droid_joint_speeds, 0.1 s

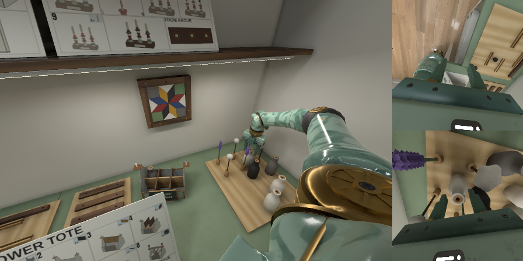R joints 82 80 -110 58 -93 72 -142, 343 -684 922, 1 0 -100, -100 -9 -1, 50. L joints 78 72 -73 89 -131 112 -127, 450 477 1059, 0 0 -100, 96 -29 0, 50. Torso joints 405. Base. Head -42 34. Camera 110 -59 1461, 62 -55 -56, -67 -74 0

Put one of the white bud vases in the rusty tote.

[0.00, -0.01, 0.00, -0.03, 0.01, 0.01, -0.02, 0.54, 0.00, 0.00, 0.00, -0.01, 0.00, 0.00, 0.00, 0.55, 0.000, 0.000, 0.000, 0.00, 0.00, 0.00]
